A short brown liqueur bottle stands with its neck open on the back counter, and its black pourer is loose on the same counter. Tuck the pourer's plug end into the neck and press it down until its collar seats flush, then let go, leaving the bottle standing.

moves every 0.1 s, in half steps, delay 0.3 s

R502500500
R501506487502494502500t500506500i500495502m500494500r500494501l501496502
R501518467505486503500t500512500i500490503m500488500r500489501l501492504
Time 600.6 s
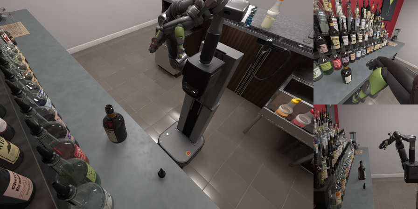C551 R507572370481582447407502536084t516498613i525600610m507602614r489602610l471598591e516576446

R499536441507476505500t500511500i500490503m500488500r500488501
R499552418510466506500t500510500i500490502m500488500r500488500l500493503
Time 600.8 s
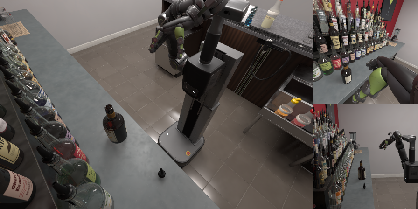C551 R508572370481582447407502536084t516498613i525600610m507602614r489602610l471597591e516576446

R498564406512462508500t500510500i500489502m500489500r500489500l500492503
R498570406512462508500t500510500i500491501m500495500r500496500l500492503
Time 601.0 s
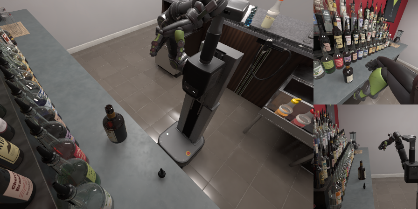C551 R508574366484583447405501530071t516506614i525593612m506594614r489593611l472592594e515576445

R500574408512462508500t500502500i500498501m500495500r500497500l500497501
R501576410510464508500t500502500i500498500l500497501
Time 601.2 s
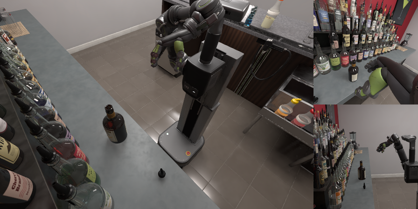C551 R507580357488585449402497518060t516511614i525588613m506587614r489586611l472588595e513577442

R499576412510466506500t500500499i500501500m500499500r500498500
R500578414508470507500t501512498i500495500m500497499
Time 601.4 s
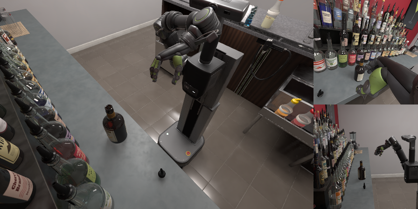C551 R507587348493587451400494505049t516517614i525582614m506583614r489583611l472583597e511579438

R500580416508472507500t500502500i500501500m500499500
R500582416508474507500t500505500i500497500m500498500
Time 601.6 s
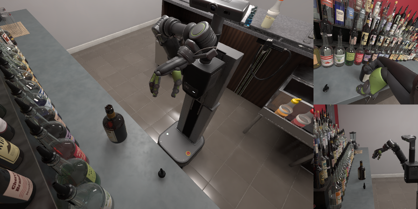C551 R507595339496589454401492493047t516517614i525580614m506581614r489581611l472582598e509581434

R499582418507476505500t500497501i500501500m500501500
R499584420505478505500t500498500i500501500m500501500
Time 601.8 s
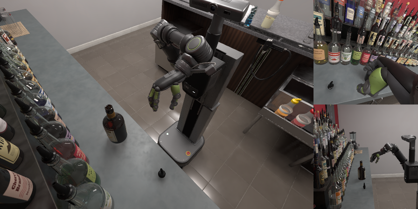C551 R507603331499590457402490482041t517522613i525579614m506580614r489581611l472581598e507584429

R499588422505478503500
R499590422505480503500
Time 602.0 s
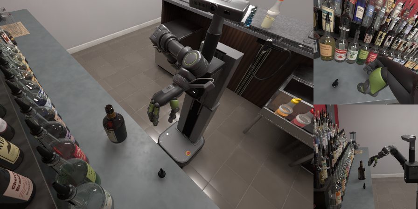C551 R507611322501591459404489473040t517523613i525579614m506579614r489581611l472581598e506587424

R500582433503484503500
R500572445503488503500
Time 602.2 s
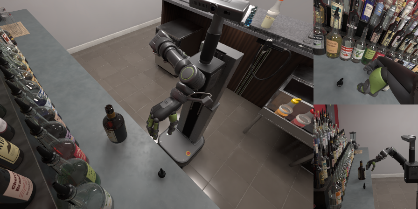C551 R507620315503592462407489465043t516521613i525580614m506580614r489581611l472581598e506590418

R501554459
R500538473500496502500
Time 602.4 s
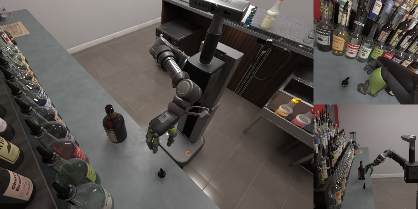C551 R507629307505593464409489459044t516520613i525580614m506580614r489581611l472581598e506595413

R501522485
hold
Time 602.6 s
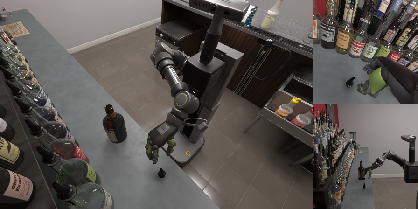C551 R507636302505594465411489455044t516520613i525580614m506580614r489581611l472581598e507599408

hold
hold
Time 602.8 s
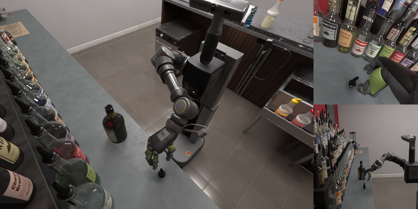C551 R507640299505594466412488454044t516520613i525580614m506580614r489581611l472581598e508602405

hold
hold
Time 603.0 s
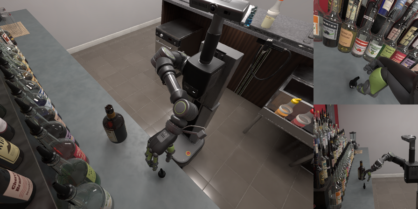C551 R506640299505594465412488454044t516520613i525580614m506580614r489581611l472581598e509603404

hold
R502498502
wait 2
R507514492t500502500i500497500m500497500r500497500l501498501
R509532484t500507499i500496500m500498500
R510546479t500502500i500499500r500498500
R510550481t500507499i500498500m500498500
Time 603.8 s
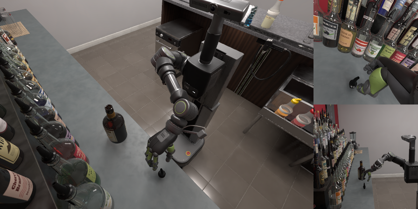C551 R507640299505594465412488454044t516520613i525580614m506580614r489581611l472581598e509603405

R508544488t501515496i499493500m500495499
R507536492t500500501i500501500m500499500
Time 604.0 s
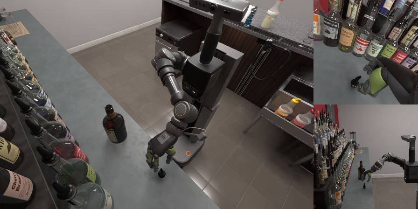C551 R507643298505594465412488454040t516522613i525578614m506578614r489579611l472579598e509604403

R503522497t500493501i500502500m500501500
R504514499t499490502
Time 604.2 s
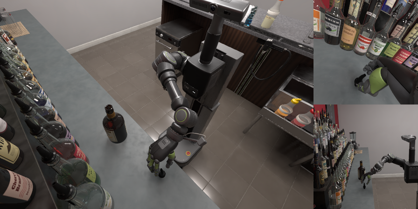C551 R508648295505594465412488454037t516525613i525577614m506578614r489578611l472579598e510607401

hold
hold
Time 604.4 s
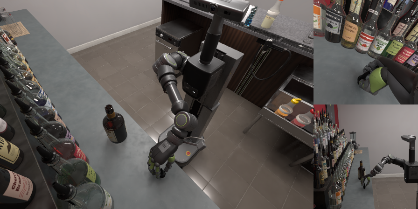C551 R509652294505594465412488454026t517532611i525574614m506575614r489578611l472579598e511608400

hold
R500498502500498500500t500503500i500497500m500498500r500497500
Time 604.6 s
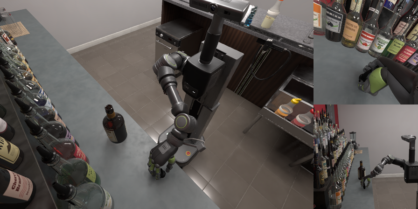C551 R509654294505594465412488454036t516525613i525576614m506577614r489578611l472579598e511609399

Rt500506500i500494500m500492500r500495500l500495501
Rm500496500r500495500l500492501
Rt500504500i500495499m500496500r500495500l500491501
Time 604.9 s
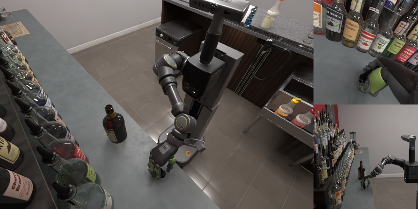C551 R509654294505594465412488454038t516523613i525576614m506577614r489578611l472579598e511609399

Rt500504500i500497500m500496500r500494500l500498500
Rt500504500l500500501
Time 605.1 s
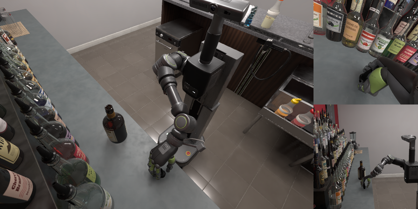C551 R509654294506594465412488454033t516525613i525573614m506574614r489576611l472578598e511609400

Rl500499500
Rt500503499i500501500r500496500l500495500
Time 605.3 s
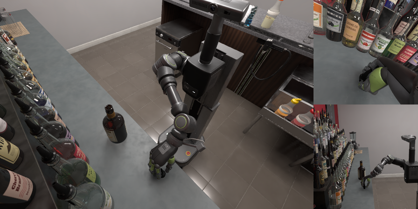C551 R509654294506594465412488454026t516528613i525569614m506572614r489573611l472572599e511609400

Rt501507498i500499500l500495500
R502496502t501512496i500496499m500497499
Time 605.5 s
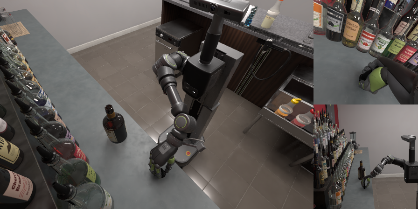C551 R509654294506594465412488454023t516530613i525568614m506569614r489569611l472572599e511609400

R500484502
R501470504i500495499m500495498r500499500l499502500
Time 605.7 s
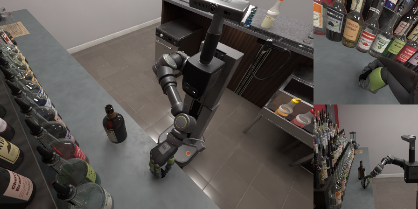C551 R509654294506594465412488454022t516531613i525568614m506569614r489568611l473568599e511609400

R497448507r500499500
R492430510m500495499
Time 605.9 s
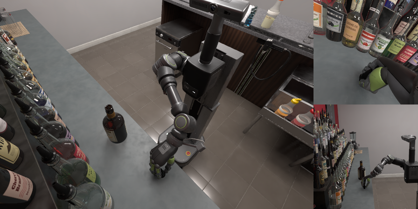C551 R509654294506594465412488454020t516533613i525569614m506569614r489565611l473564599e511609400

R483408516
R475398524
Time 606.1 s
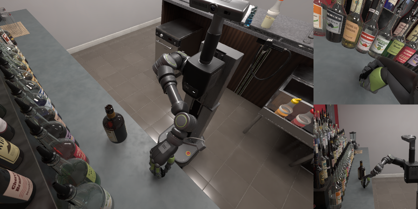C551 R509651294506594465412488454019t516534612i525568613m506569614r489565611l473563599e511608400

R468394532498500500500
R461396537498502500500
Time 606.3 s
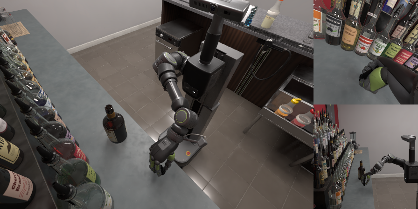C551 R508645295506594465412488454019t516534612i525568613m507569614r489564611l473563599e511606401

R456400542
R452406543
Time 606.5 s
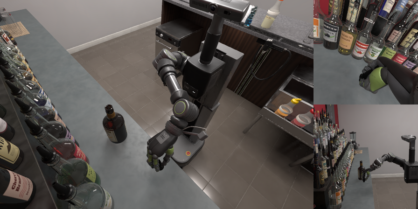C551 R505635297506594465412488454019t516534612i525568613m507569614r489564611l473563599e510603403

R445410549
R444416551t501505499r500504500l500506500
